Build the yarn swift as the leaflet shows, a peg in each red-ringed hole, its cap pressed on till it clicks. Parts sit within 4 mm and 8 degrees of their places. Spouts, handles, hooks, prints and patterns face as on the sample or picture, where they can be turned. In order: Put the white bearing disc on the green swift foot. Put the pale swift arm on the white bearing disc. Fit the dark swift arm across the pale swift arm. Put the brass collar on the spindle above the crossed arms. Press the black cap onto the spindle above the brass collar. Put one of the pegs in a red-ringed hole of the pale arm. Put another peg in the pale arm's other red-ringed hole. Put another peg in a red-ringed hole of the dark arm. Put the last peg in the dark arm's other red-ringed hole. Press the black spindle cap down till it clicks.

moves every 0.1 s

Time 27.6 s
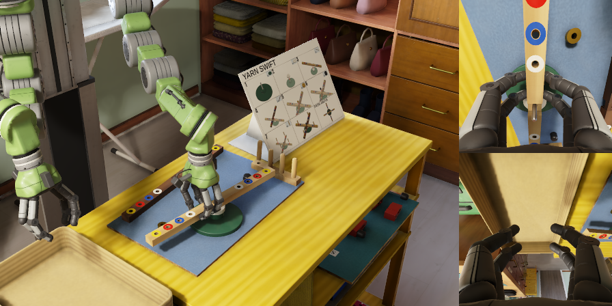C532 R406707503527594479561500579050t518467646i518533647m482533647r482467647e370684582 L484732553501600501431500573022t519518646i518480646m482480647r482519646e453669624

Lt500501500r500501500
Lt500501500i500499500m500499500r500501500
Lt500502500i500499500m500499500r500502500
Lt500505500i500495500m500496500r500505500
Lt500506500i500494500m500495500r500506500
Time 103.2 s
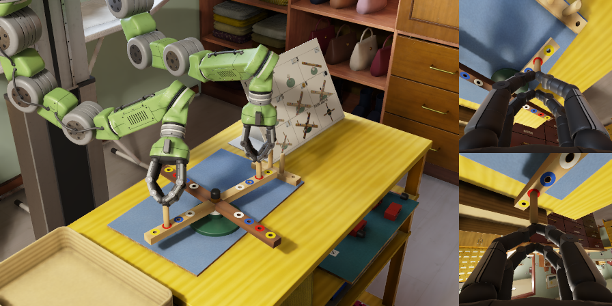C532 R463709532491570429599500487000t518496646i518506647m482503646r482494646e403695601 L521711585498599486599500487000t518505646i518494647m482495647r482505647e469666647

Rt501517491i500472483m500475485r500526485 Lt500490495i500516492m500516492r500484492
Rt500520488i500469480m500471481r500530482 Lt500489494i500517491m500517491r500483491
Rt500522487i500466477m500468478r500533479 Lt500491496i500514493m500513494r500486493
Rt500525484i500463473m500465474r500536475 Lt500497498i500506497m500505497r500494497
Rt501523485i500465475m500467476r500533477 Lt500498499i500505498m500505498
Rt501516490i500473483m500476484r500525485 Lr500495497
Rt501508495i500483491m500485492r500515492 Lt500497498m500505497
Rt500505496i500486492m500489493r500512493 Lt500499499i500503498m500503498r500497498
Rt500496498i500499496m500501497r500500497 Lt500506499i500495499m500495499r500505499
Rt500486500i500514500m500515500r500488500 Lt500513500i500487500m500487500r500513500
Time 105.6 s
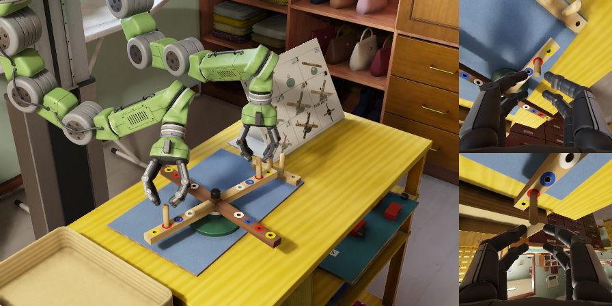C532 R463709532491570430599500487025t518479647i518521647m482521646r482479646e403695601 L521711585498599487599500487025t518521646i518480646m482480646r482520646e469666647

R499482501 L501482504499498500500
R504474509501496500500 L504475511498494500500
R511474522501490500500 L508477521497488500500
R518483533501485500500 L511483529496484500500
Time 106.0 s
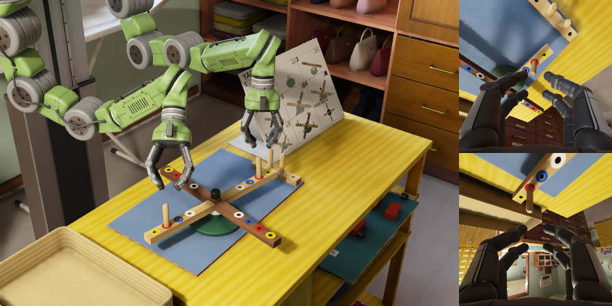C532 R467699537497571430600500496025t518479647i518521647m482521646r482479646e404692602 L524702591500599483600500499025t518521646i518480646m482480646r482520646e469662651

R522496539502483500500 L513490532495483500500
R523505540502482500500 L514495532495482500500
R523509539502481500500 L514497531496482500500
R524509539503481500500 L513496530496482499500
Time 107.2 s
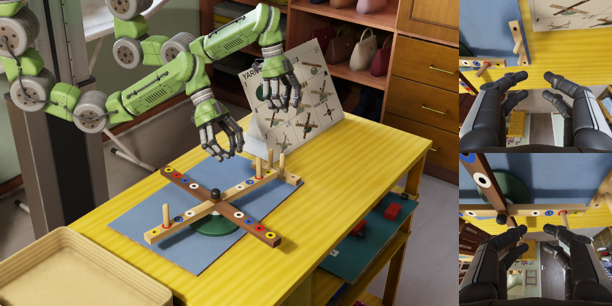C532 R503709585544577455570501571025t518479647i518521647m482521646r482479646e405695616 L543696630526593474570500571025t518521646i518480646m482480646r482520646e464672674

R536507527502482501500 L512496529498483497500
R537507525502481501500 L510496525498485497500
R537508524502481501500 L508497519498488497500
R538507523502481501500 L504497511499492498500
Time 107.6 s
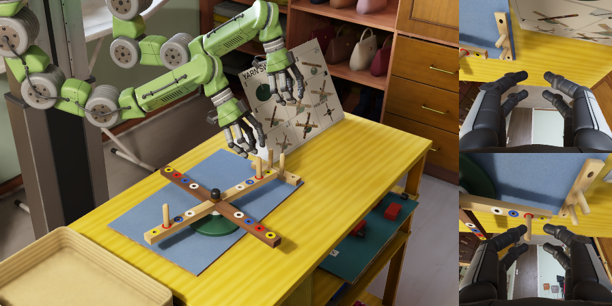C532 R520713597552580470549501587025t518479647i518521647m482521646r482479646e414691617 L548695640535591477554501584025t518521646i518480646m482480646r482520646e462674678

R538507523502481501500 L501498505
R538507523501481501500 Le504508499
R538507523501481501500
R534509520501483501500
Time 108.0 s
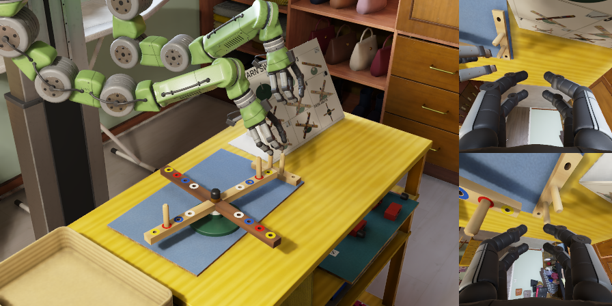C532 R537716608556582486523500597025t518479647i518521647m482521646r482479646e425682617 L549695641536591478553500585025t518521646i518480646m482480646r482520646e463675678

R526514515501487500500
R515517509501492500500
R505517503
R500515499500499499500
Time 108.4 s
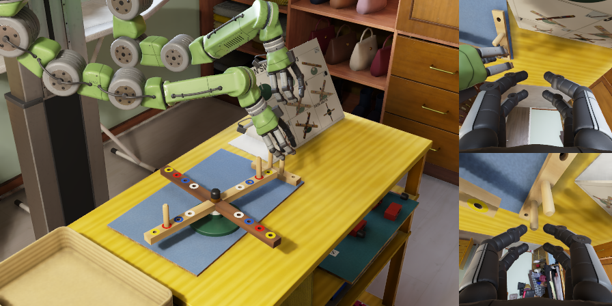C532 R544724612556582492514500599025t518479647i518521647m482521646r482479646e431677617 L549695641536591478553500585025t518521646i518480646m482480646r482520646e463675678

R498515499
R498511499 L498499500
hold
R498500500
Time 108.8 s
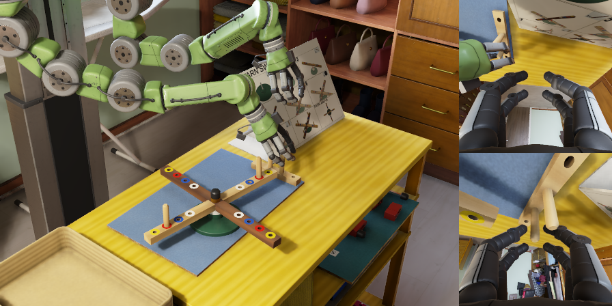C532 R544728611557582492513500599025t518479647i518521647m482521646r482479646e430678617 L549695641535591478553500585025t518521646i518480646m482480646r482520646e463675678

hold
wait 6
R498498500
hold
hold
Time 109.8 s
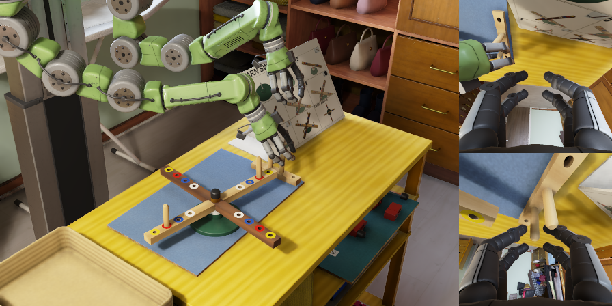C532 R543727612557582492514500599025t518479647i518521647m482521646r482479646e430678617 L549695641536591478553500585025t518521646i518480646m482480646r482520646e463675678

hold
R497499499t500505500i500495500m500495500r500504500
hold
Rt500505500i500495500r500504500
Rt500505500i500495500m500495500r500504500
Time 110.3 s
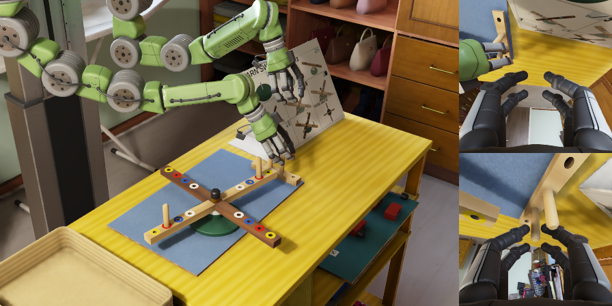C532 R543727611557582492514500599016t518484647i518516647m482516646r482483646e430679617 L549695640535591478553500585025t518521646i518480646m482480646r482520646e463675678

R498499500t500505500i500495500m500495500r500504500
Rt500505500i500495500m500495500r500504500
Rt500500499i500500499m500495500r500504500
R498498500i500500499m500495500r500504500
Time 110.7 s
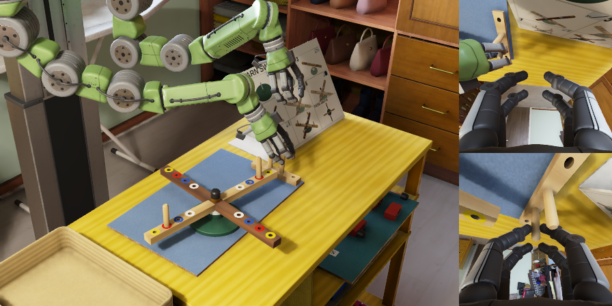C532 R543727611557582492514500599012t518487647i518514647m482511647r482487646e430679617 L549695641536591478553500585025t518521646i518480646m482480646r482520646e463675678

R498491500m500495500r500504500
R498481499m500495500r500504500
R499474492500501500500m500496500r500504500
R499472482500502500500t500499500r500504500 L498498499
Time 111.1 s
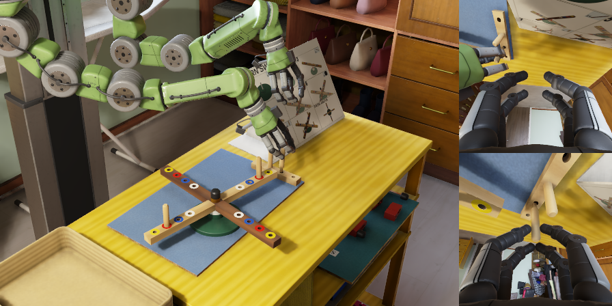C532 R543721610557582492514500599013t518486646i518515647m482506647r482491647e430677617 L549695641535591478553500585025t518521646i518480646m482480646r482520646e463675678

R500477467500504500500r500501499 L496494495
R501487454500505500500t500510496i500485494m500485492r500514493 L493494490500501499500
R501492449500506500500t500518492i500475488m500475485r500524486 L488508481500503499500
R500493448500506500500 L484526474500503500500
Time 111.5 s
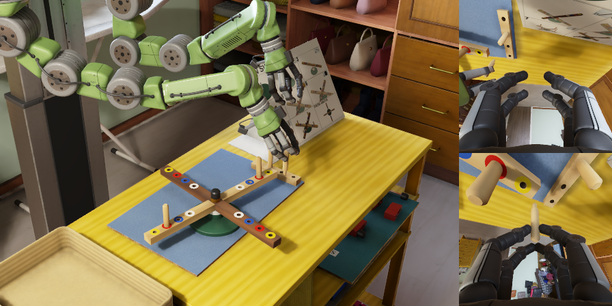C532 R544715593556582488521500598009t518488646i518512646m482504646r482493646e432672609 L546695636536590477554500584025t518521646i518480646m482480646r482520646e461676676

R498492449500506500500t500514494i500479490m500478488r500521489 L483535471500503500500
R494492450500506500500t500514493i500478489m500478487r500521488 L483537471500504500500
R490491451500506500500t500515493m500477487r500522488 L482537471500504500500
R487492451499506500500i500477488m500476486r500523487 L482535473500504500500
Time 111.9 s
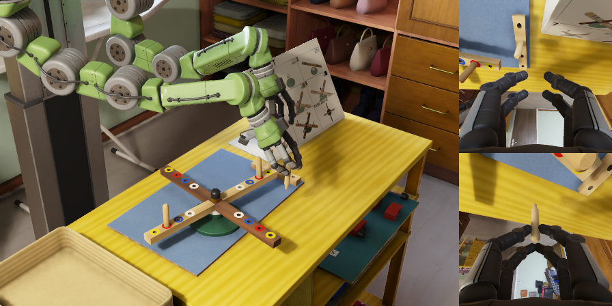C532 R543712571555582484529499596008t518488646i518512646m482504646r482494645e433668599 L539711623534591476559500581025t518521646i518480646m482480646r482520646e456684674

R482492452499507500500t501516493i500476488e499495488 L486530478e493519495
R478493453500507500500t501517492m500475485r500524486 L489526484499502499500e495516497
R475493455500506500500i500475487m500474484r500525486 L494520491
R473491456499506499500t500517491i500474486r500526485 L497516497
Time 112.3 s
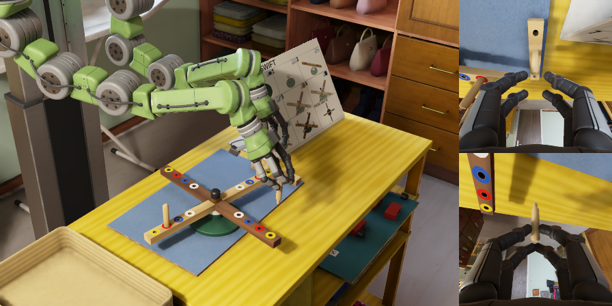C532 R534709550553582478538500592008t519488646i518512646m482504646r482494645e429668591 L535723616534591474561500579025t518521646i518480646m482480646r482520646e453690673

R473493459500506500500t500518491i500473486m500473483 L498513500500500500500
R474495461500505500500r500527484 L498512500
R480500469500504500500t500519491i500472485m500472482 L499507500
R486506480500503500500t500519490i500472484m500471481r500528483
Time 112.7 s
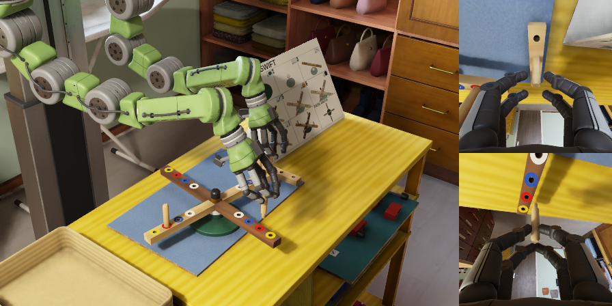C532 R524707533551582474545500589008t519488646i518512646m482504646r482494645e424670584 L535728616534591474561500579025t518521646i518480646m482480646r482520646e452692673

R493505490t500520490i500471484r500529482
Rt500520489i500470483m500470480
Rt500521489m500469479r500530481
Ri501469482
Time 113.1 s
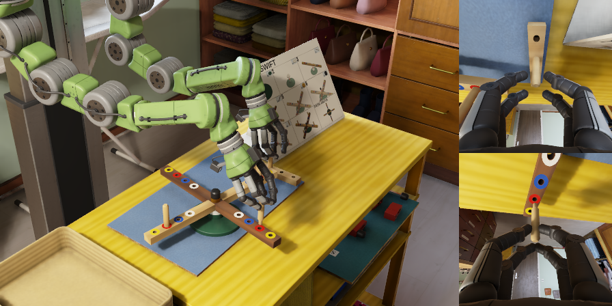C532 R523709531551582474546500589007t519489645i518512646m482504646r482494645e424671583 L535728616534591474561500579025t518521646i518480646m482480646r482520646e452692674

Rt499522488i501468481m500468478r500531480
Ri501468481m500468477r500532479
Ri501467480m500467476r500532478
Rt500523487i501466480r500533478
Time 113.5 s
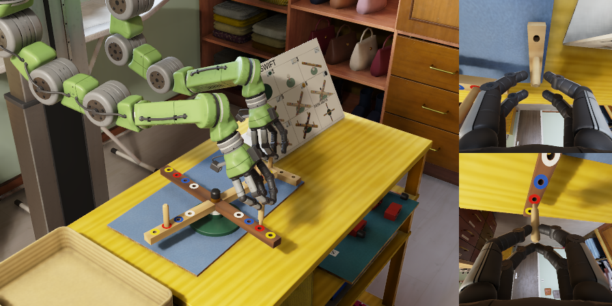C532 R523709531551582474546500589007t518489645i518512646m482504646r482494645e424671583 L535728616534591474561500579025t518521646i518480646m482480646r482520646e452692674

Rt501524487i501466479m500466475r500534477 Lt500498500i500502500m500502500r500498500
Rt501524486i501465478m500465474r500534476 Lt500496500i500505500m500504500r500495500
hold
Lt500496500i500505500m500504500r500495500
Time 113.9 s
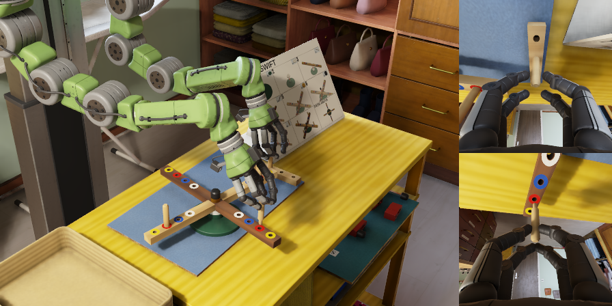C532 R523709531551582474546500589007t519489645i518512645m482503646r482494645e424671583 L535728616534591474561500579018t518517646i518483646m482483646r482517646e452692674

Lt500496500i500505500m500504500r500495500
Lt500496500i500505500r500495500
Lt500496500i500505500m500504500r500495500
Lt500501500i500500499m500504500r500495500
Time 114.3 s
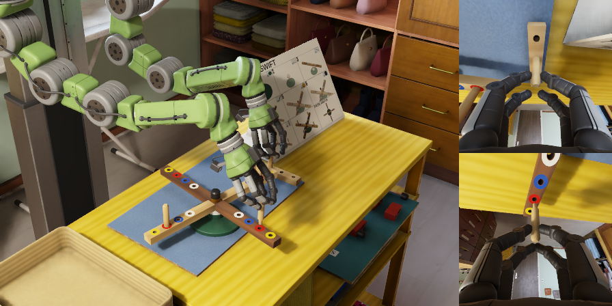C532 R523709531551582474546500589007t519489645i518512645m482503646r482494645e424671583 L535728616534591474561500579012t518514647i518487647m482487646r482511647e452692674

Li500500499r500495500
Lm500504500r500495500
Lm500504500r500495500
Rt499524486i501465478 Lm500504500
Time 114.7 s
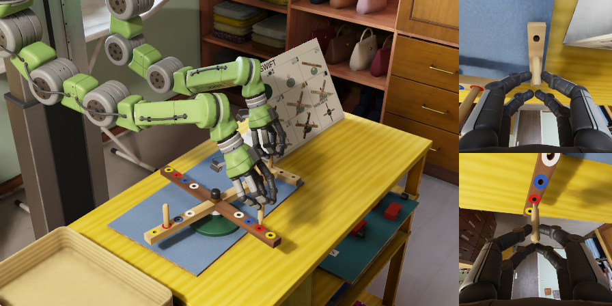C532 R523709531551582474546500589007t519489645i518512645m482503646r482494645e424671583 L535728616534591474561500579013t518516646i518486646m482491646r482506647e452692674

Ri501465478 Lm500504500
Ri501465477 Lm500501500r500498499
Ri501465478 Lt500489496i500515494m500515493r500483492
Ri501465478 Lt500479490i500529485m500528483r500470481
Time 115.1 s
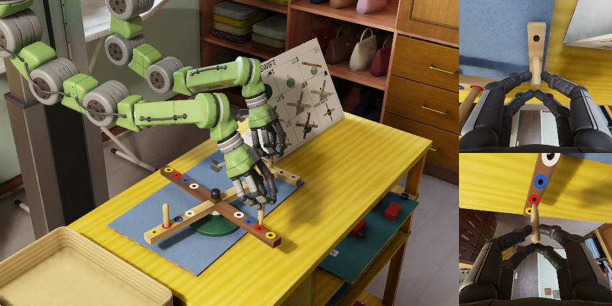C532 R523709531551582474546500589007t518489645i518512645m482503646r482494645e424671583 L535728616534591474561500579011t518514646i518488646m482492647r482505647e452692674

Ri501465478 Lt500477488i500532481m500532478r500467477
Ri501465478 Lm500532479
Ri501465478 Lt500478488i500532481m500533479r500467477
Ri501465478 Lt500477488m500533478
Ri501465478 Li500533480r500466476
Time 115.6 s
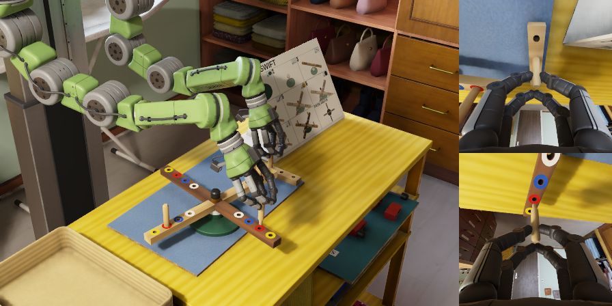C532 R523709531551582474546500589007t518489645i518512645m482503646r482494645e424671583 L535728616534591474561500579007t518512645i518489645m482493646r482503646e452692674

Lm500534477r500466475
L499497500t500476487i500534478m500535476r500465474
L499490500i500535478
L498481500i500535477m500536475r500464473
L492471498500502500500
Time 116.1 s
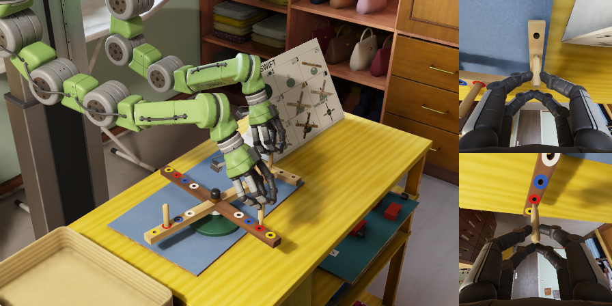C532 R523709531551582474546500589007t518489645i518512645m482503646r482494645e424671583 L535724616534591474561500579007t518512645i518489645m482493646r482503646e452691673

L485465495500505500500
L471472489500510500500
L458482484500515500500
L451490481500518500500
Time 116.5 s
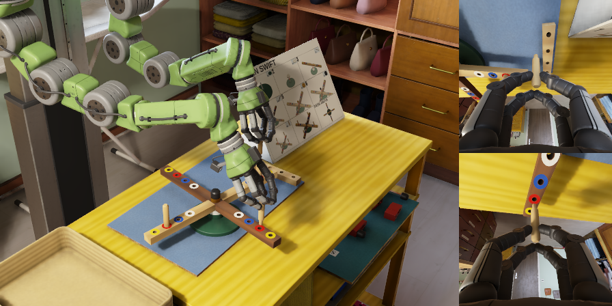C532 R523709531551582474546500589007t518489645i518512645m482503646r482494645e424671583 L524713611530590470571500570007t518512645i518489645m482493646r482503646e449687673

L450493480500518501500
L450495480500518501500
L450495480501518501500
L449495480500518501500
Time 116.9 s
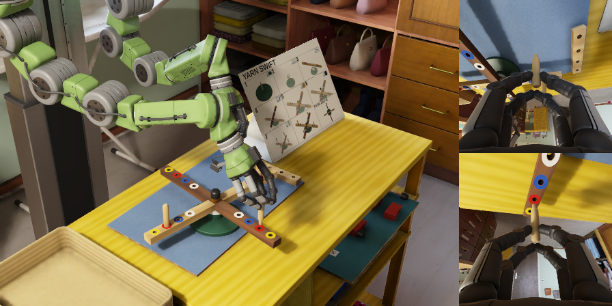C532 R523709531551582474546500589007t518489645i518512645m482503646r482494645e424671583 L503710602521591463587499549007t518512645i518489645m482493646r482503646e441687675

L449495479500519501500
L449495480500519501500
L450495480500518500500
L451496480500518500500
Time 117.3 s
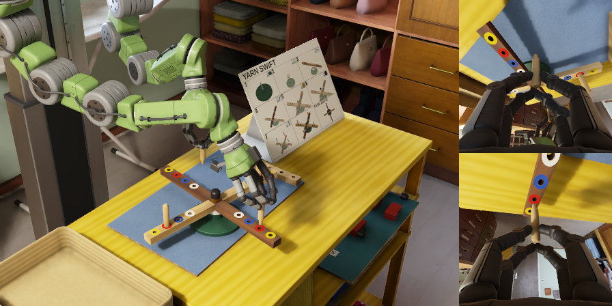C532 R523709531551582474546500589007t518489645i518512645m482503646r482494645e424671583 L482708593511590459597499525007t518512645i518489645m482493646r482503646e436687676

L453497481500517501500
L463502485500513501500
L476507491500509501500
L488505496
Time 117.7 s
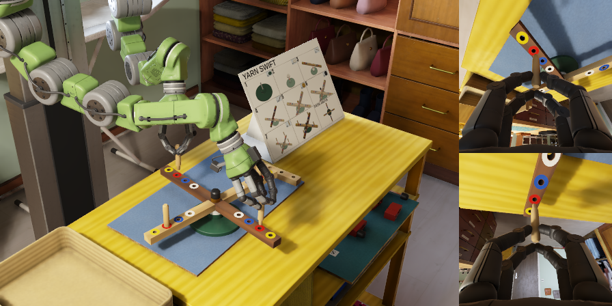C532 R523709531551582474546500589007t518489645i518512645m482503646r482494645e424671583 L466709587503591458600499505007t518512645i518489645m482493646r482503646e433687675

hold
L499500501
hold
hold
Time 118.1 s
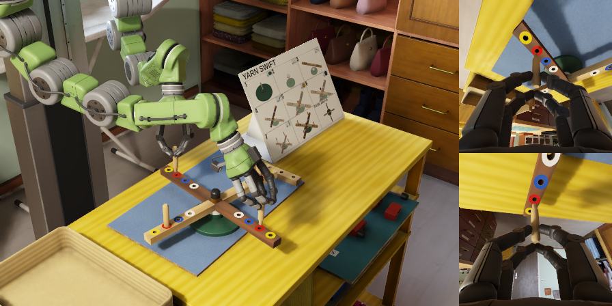C532 R523709531551582474546500589007t518489645i518512645m482503646r482494645e424671583 L465709587502591458600500504007t518512645i518489645m482493646r482503646e433687675

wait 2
R498500501 L499500501
R498502501 L500502502
R497504501 L501504502
R498505501 L500505502
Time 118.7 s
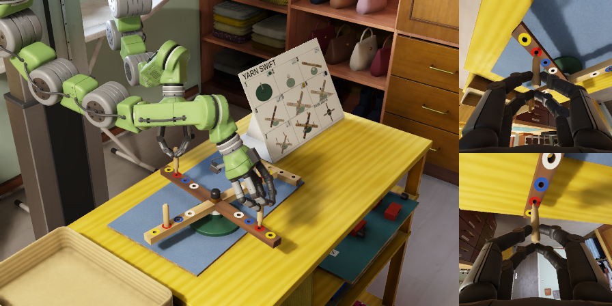C532 R522710531551582474546500589007t518489645i518512645m482503646r482494645e423672584 L465711587502591458600500504007t518512645i518489645m482493646r482503646e433688675

R498504501 L500505502
R499503501 L499504501
R499504501 L499504501
R499504501 L499504501
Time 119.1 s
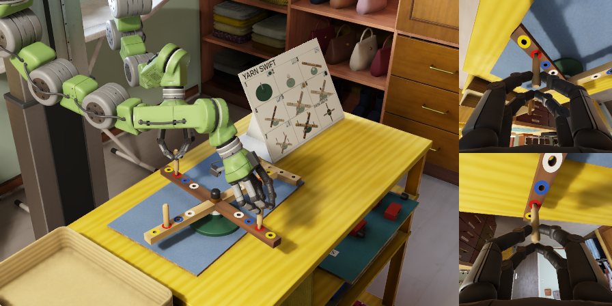C532 R523713531551582474546500589007t518489645i518512645m482503646r482494645e423673584 L465713587502591458600500505007t518512645i518489645m482493646r482503646e433689676

R498504501 L499505501
R499503501 L499505501
R499506501 L499506500
R499507500 L499507500
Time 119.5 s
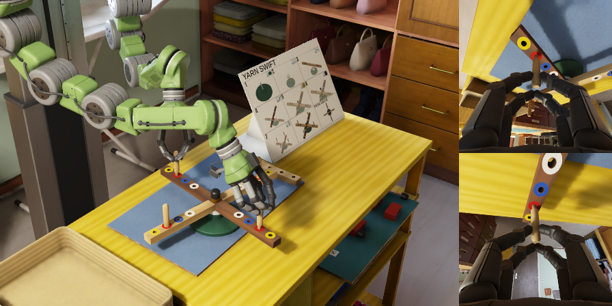C532 R522714531551582473546500589007t517489645i518512645m482503646r482494645e423673584 L465714587502590457600500505007t518512645i518489645m482493646r482503646e433690676

R499508500 L499508500
R499509500 L500509500
R499511500 L500509500
R499512500 L500510500
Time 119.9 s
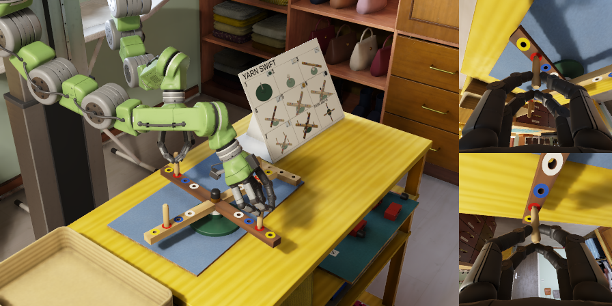C532 R523715531552581473546500589007t517489645i518512645m482503646r482494645e423674584 L465715587502590457600500504007t518512645i518489645m482493646r482503646e433690677

R498512500t501523487i500464477 L500511500
R498511500
L499509500
L499508500
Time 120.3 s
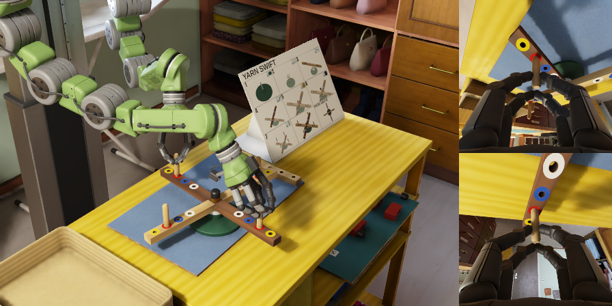C532 R522716531552581473546500589007t518489645i518512645m482503646r482494645e423674584 L465716587502590457600500505007t518512645i518490645m482493646r482503646e433691677

hold
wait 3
R499505500t500512494i500480491m500480489r500519490 L499504500t500487494i500519491m500520489r500480488
R499502500t499500500i500499500m500499500r500501500 L499502500t499500500i500501500m500501500r500499500
R499500500t500499500i500501500m500501500r500499500 L499501500t500501500i500499500m500499500r500501500
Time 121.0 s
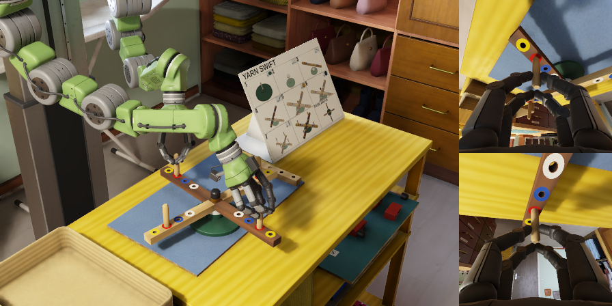C532 R522716531551582474546500589009t517488645i518512646m482504646r482493646e423674584 L465716587502591458600500505008t518513645i518489645m482493646r482504646e433690677

R499499500t500499500i500501500m500501500r500499500 L499500500t500501500i500499500m500499500r500501500
Rt501499499i500501499m500501499r500499499 L499499500t501502500i500499500m500499500r500501500
R498497501t500498499i500502499m500502499r500498499 L499498501t500502500i500498500m500498500r500502500
R498491501t501494500i500506500m500509500r500492500 L499490501t500506501i500494501m500492500r500508500
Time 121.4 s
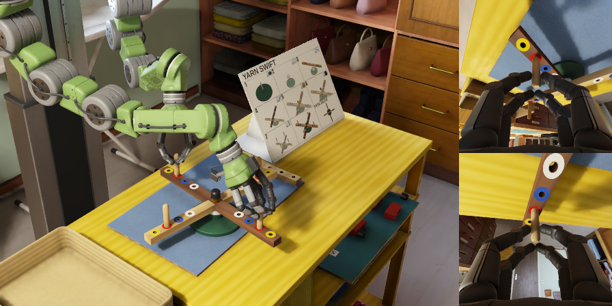C532 R522716531551582474546500589013t518486645i518515645m482507646r482491645e423674584 L466716587502591458600500504013t518516646i518486645m482490647r482506647e433690677

R498484501t500494501i500506501m500512500r500491501 L499482502t500506501i500493501m500492500r500512500e504497494
R498481501t501496502i500503501m500510501 L499478502t500503501i500496501m500493500r500511500e505496493
R498483501t500500502i500500501r500496501 L499480501t501499500e505496492
R498489500t500501501 L500487501m500498500e504497494
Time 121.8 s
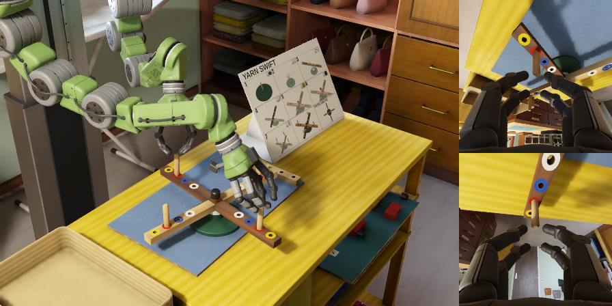C532 R522709531551582474546500589023t518480647i518519646m482517646r482483646e423672584 L466707588502590458600500505023t518520647i518481646m482482646r482517647e434688674

Rt500501500
Rm500501500r500499500 L499499500
hold
R499499501
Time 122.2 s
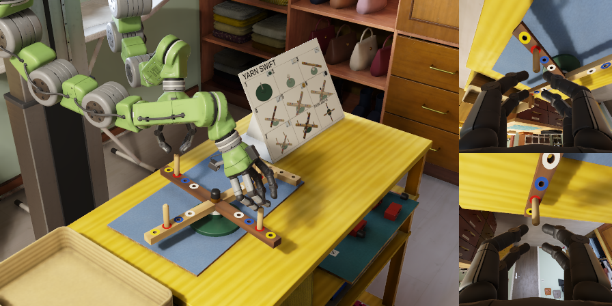C532 R522708531551582474546500589021t518481647i518518646m482519647r482482647e423672584 L466707587502591458600500505022t519519646i518481646m482482646r482518647e434688674

L499500501
R499499502
R500499502 L499501502
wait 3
Rt500505500i500495500m500495500r500505500 L499499500t500496500i500505500m500505500r500495500
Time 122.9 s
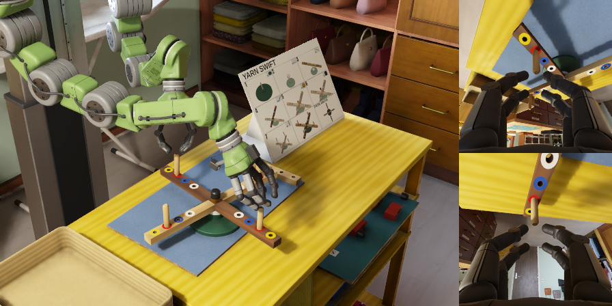C532 R522708531551582474546500589021t518481647i518518646m482519647r482482647e423672584 L466707588502591458600500505022t519519646i518481646m482482646r482518647e434689674

hold
Rt500505500i500495500m500495500r500505500 Lt500496500i500505500m500505500r500495500
Rt500505500i500495500m500495500r500505500 Lt500496500i500505500m500505500r500494500
Rt500505500i500495500m500495500r500505500 Lt500496500i500505500m500505500r500495500
